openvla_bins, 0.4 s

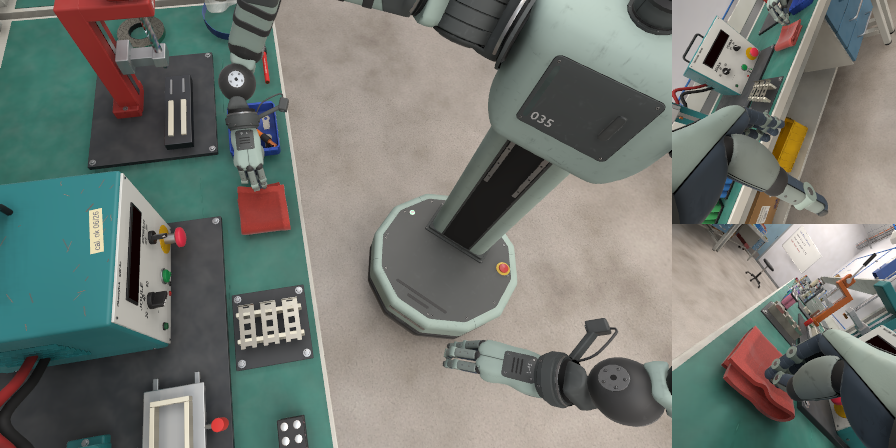R -158 -82 819, 3 70 72, 14 71 -69, 0, tips 13 41 102, 21 40 104, 5 41 104, -8 35 50. L 228 214 613, -4 41 91, 94 33 -11, 81, tips 13 10 103, 18 -89 104, 3 -89 105, -11 -90 102. Camera 760, 3 -41 -91

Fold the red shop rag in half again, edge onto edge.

128 128 128 128 128 128 90 127 110 132 129 141 130 128 140 130 128 128 130 128 128 128 128 128 128 255 128 128 128 128 128 128 128 128 128 128 128 128
